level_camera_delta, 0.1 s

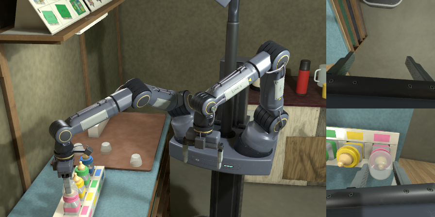R -357 815 1118, 0 100 0, 13 0 -99, 51. L 128 709 1102, 0 100 0, 93 0 -37, 110. Base. Camera 988, -1 41 91, 100 1 0

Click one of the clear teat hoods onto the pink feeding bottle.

R500500500500500501490 L500500500500500500500 B500500500
